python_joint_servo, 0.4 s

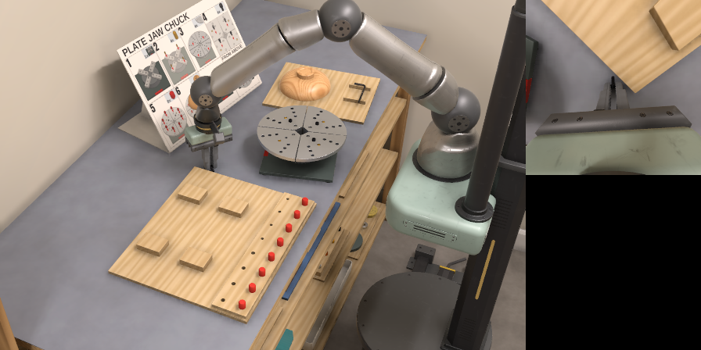R joints -22 46 4 82 -3 52 65, 593 246 13, 0 0 -100, 63 78 0, 9. Torso joints 479. Base. Camera -141 1509 1205, 32 -69 -65, -91 -42 0
arm.servo_j([-0.379, 0.798, 0.062, 1.436, -0.054, 0.911, 1.131])
arm.gripper.move(0.009)
torso.move(0.479)
base.move(0.000, 0.000, 0.000)

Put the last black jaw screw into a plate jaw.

arm.servo_j([-0.354, 0.742, 0.061, 1.510, -0.051, 0.893, 1.107])
arm.gripper.move(0.000)
